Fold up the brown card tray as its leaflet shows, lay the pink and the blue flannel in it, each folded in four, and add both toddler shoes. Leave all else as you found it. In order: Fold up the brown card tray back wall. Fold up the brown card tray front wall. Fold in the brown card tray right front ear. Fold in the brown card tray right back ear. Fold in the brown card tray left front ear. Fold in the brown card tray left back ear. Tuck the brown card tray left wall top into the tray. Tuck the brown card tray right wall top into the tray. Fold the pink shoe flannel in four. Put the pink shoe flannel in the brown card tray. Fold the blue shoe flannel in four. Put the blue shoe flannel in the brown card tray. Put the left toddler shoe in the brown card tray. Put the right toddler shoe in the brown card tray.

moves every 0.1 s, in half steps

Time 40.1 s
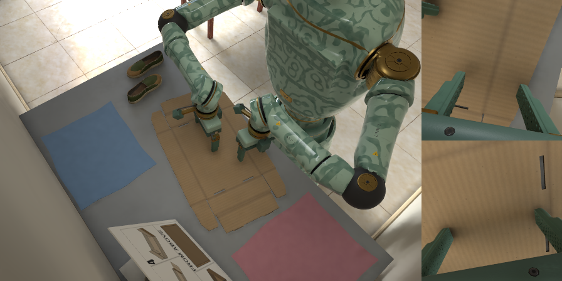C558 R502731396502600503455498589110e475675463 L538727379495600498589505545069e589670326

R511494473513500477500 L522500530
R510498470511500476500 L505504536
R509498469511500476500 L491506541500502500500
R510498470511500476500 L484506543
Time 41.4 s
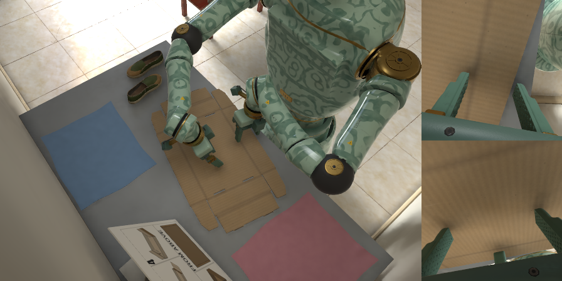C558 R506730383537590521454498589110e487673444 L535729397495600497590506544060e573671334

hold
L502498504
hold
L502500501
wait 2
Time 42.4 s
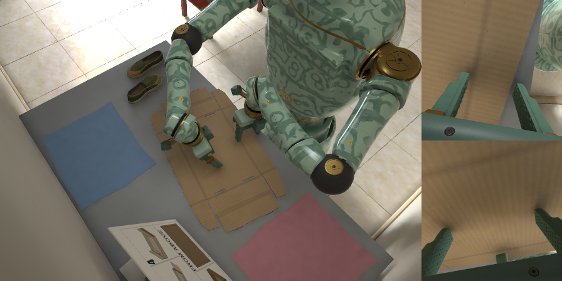C558 R506731382538591519456500590110e487674444 L535729397495600497590506544060e573671334

R500506500
R502504501
R502506501
R500508500
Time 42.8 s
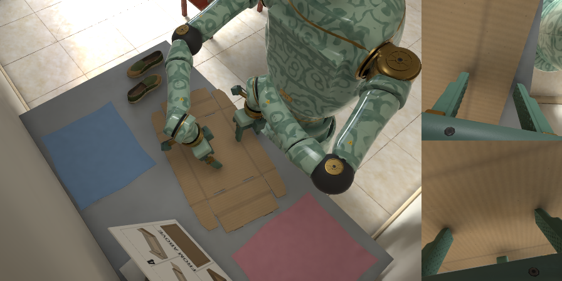C558 R506731382538591519456500590110e487674444 L535729397495600497590506544060e573671334

R500498500
hold
hold
hold
hold
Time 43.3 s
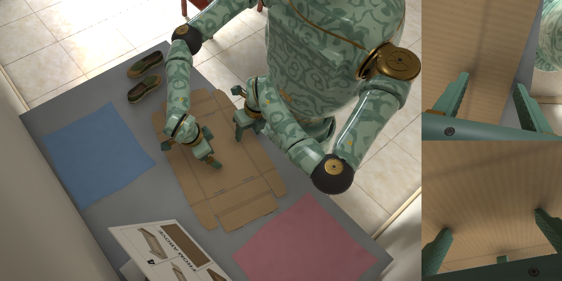C558 R506731382538591519456500590110e487674444 L535729397495600497590506544060e573671334

hold
R502502501
R502508501
R502516501
R500522500
R500526500
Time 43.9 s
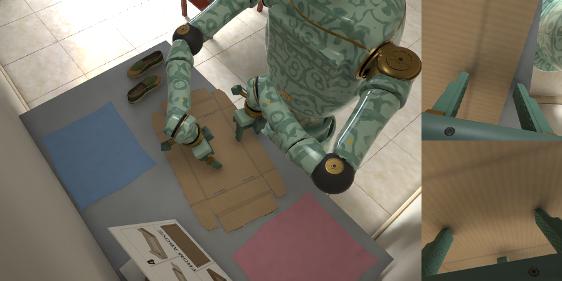C558 R506731382538591519456499590110e487674444 L535729397494600497590506544060e573671334

hold
hold
hold
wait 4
L498502499
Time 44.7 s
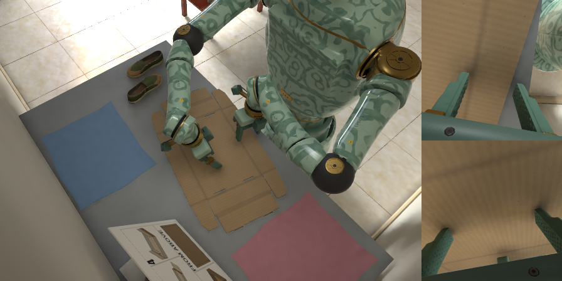C558 R506731382538590519456499590110e487674443 L535729397494600497590506544060e573671334

L498506499
L498508499
hold
L500504497
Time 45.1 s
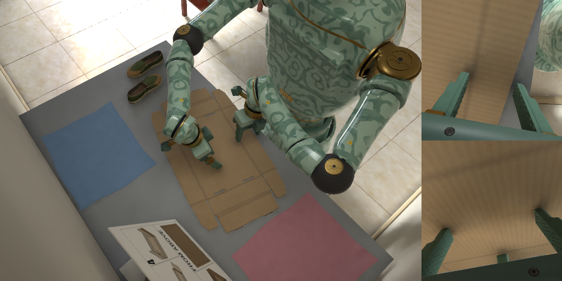C558 R506731382538590519456499590110e487674443 L535730397494600497590506544060e573672335

L500504497
L498504499
L498504499
L498504499
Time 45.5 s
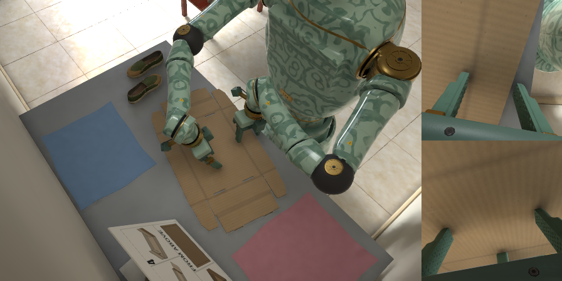C558 R506731382538590519456499590110e487674443 L535731397494600497590506544060e574672335

L498504499
L498504499
hold
L500504497
L498500499
hold
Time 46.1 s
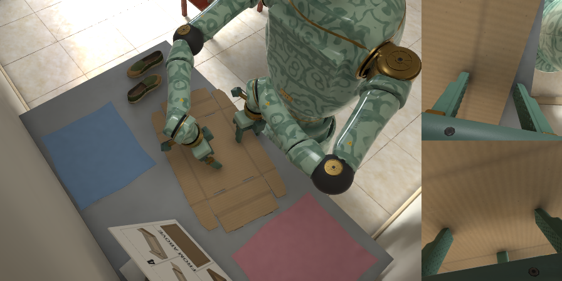C558 R506731382538590519456499590110e487674443 L535731397495600497590506544060e574673335

hold
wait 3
L498502496
L495502494
L492502494501500498500
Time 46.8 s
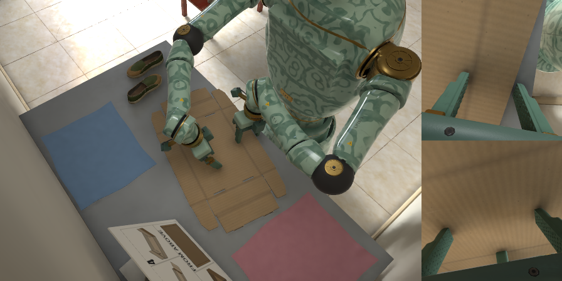C558 R506731382538590519456499590110e487674443 L535731397495600497590506544060e574673335

L492502494
L494502495
L494502495
L492502494
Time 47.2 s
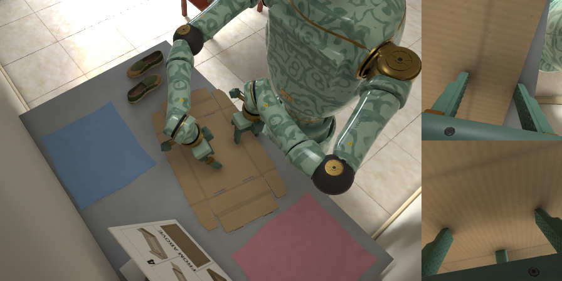C558 R506731382538591519456499590110e487674443 L534732396496600498590505544061e574673335

L498502499500500500500
hold
hold
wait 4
R500528500 L494500495
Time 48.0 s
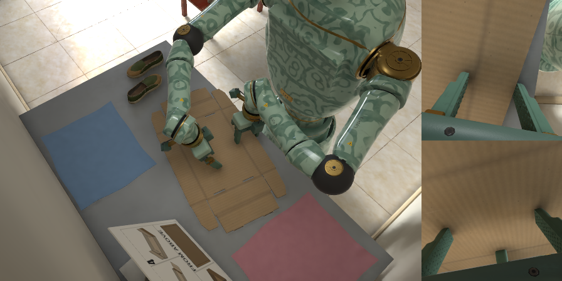C558 R506731382538590519456499590110e487674443 L534732396496600498590505544060e574673335

L488500493
L485500491
L485500491
L485500491
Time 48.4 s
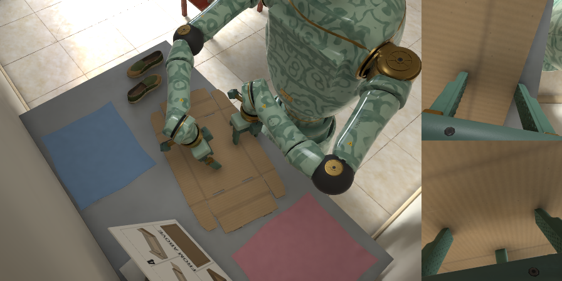C558 R505731382537591519456499590110e487674443 L533732396497600499590503544062e574673335

R500502500500500500500 L500502500500500500500
hold
R502502501501500498500
hold
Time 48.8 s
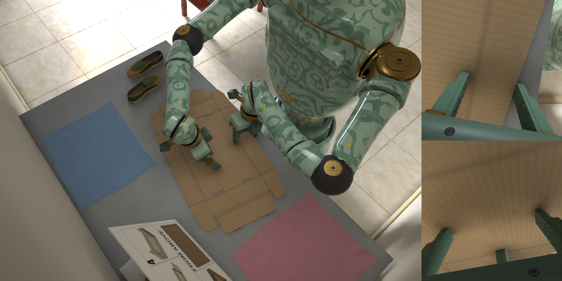C558 R505731382538591520456499590110e487674443 L533732396497600499590503544060e574672335

hold
L500500500
L495498496
L491496495
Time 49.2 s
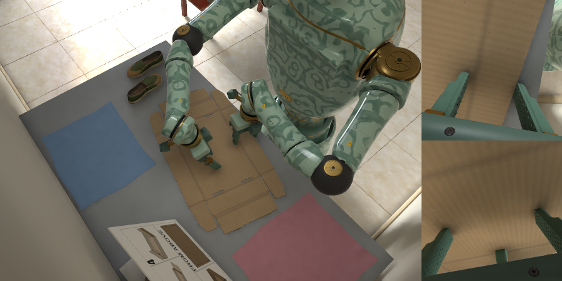C558 R505731382538591519456499590110e487674443 L533731396497600499590503544061e574672335

L489494494
L491492495
L492492497
L494492498
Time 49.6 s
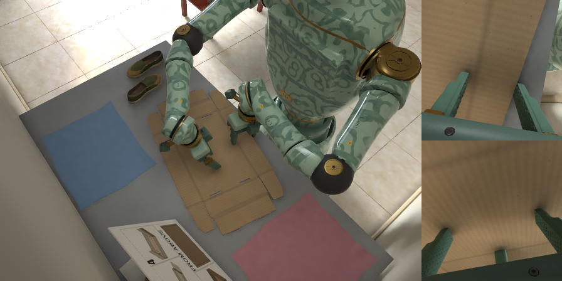C558 R505731382538591519456499590110e487673443 L531730395497600499590503544061e573671335

L492492497
L492492497
hold
hold
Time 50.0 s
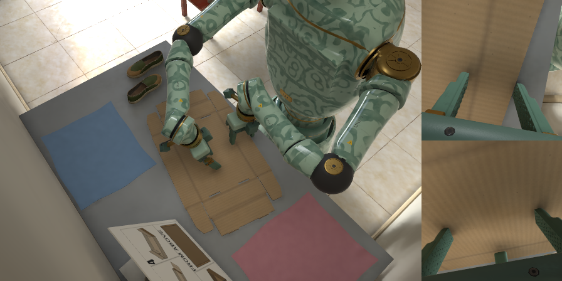C558 R505731382538591519456499590110e487674443 L530729394497600499590503544060e573670335

hold
R490498500498500503500 L507498500499498502540
R474494498495500509500 L512496501496494505540
R455490496491500515500 L519494502495492509540
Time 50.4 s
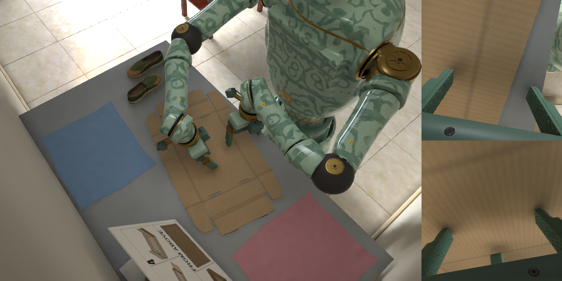C558 R501731381534592517456499590110e486673444 L532729394494600497588506546100e573670334

R445488496488500519500 L526492502493490512512
R444492497489500521500 L530490500491488511500
R444500500490500523500 L530490500491488511500
R444504500489500521500 L529490502493488512500
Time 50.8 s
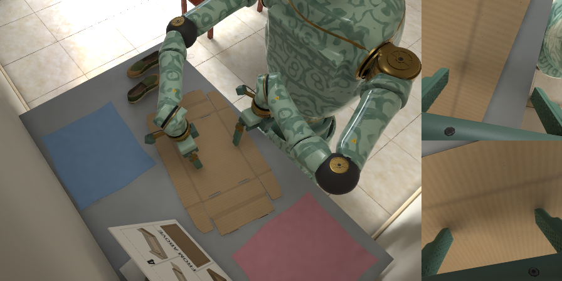C558 R489730381519598510456500590110e483670447 L538727394486599491583517553110e575667333

R444504500489500521500 L529490502491488511500
R446504501489500521500 L529490502491488511500
R449504501490500520500 L529490502493488510500
R456504502492500517500 L524492501494490508500
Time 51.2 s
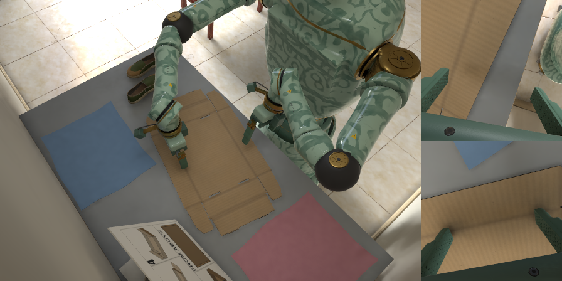C558 R478731381505600502455500590110e480669452 L544725394479596484576527559110e573663333

R469502501495500514500 L516494502495492506500
R484500501 L509496502
hold
hold
hold
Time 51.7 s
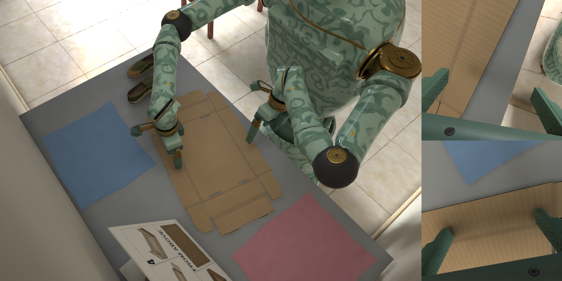C558 R474731381500600500455500589110e479669453 L545724394477596482574529560110e572661334

L500500500
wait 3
R503500502
hold
hold
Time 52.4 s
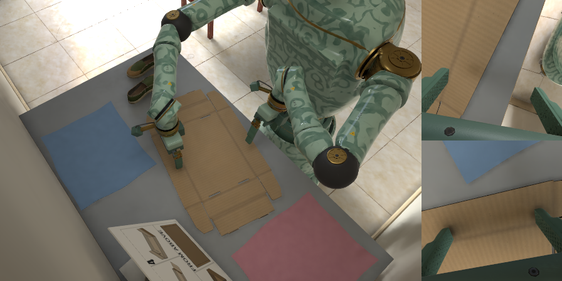C558 R475731381500600500455500589110e479669453 L545724394477596482574529560110e572661334

R500498500
R498498499499502502500
R497498498
R497500498
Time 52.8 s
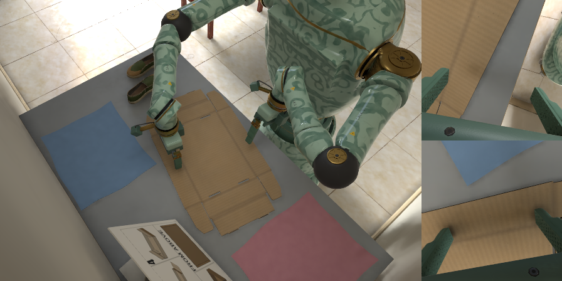C558 R474731381500600500456500590110e479669453 L545724394477596482574529560110e572661334

R498502499
hold
R502502501
R502502501
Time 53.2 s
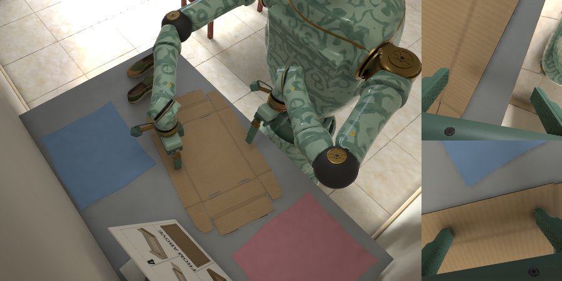C558 R474732381500600500456500590110e479669453 L545724394477596482574529560110e572661334

R500504500
hold
R502502501
R502498501
hold
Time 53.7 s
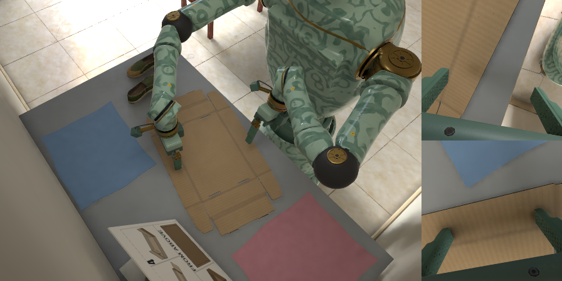C558 R474732381500600500456500590110e479669453 L545724394477596482574529560110e572661334

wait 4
R500500500
R500504500
R503508500
R503510500
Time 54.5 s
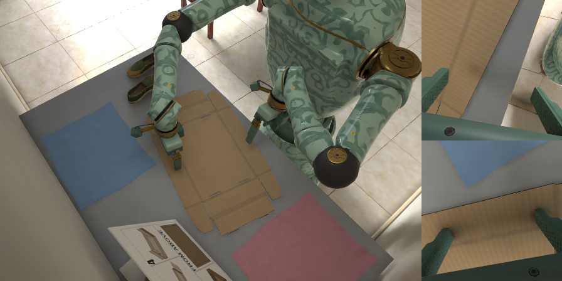C558 R474732381499600500456499590110e479669453 L545724394477596482574529560110e572661334

hold
hold
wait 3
R506508502498498499500
R509508502498496499500
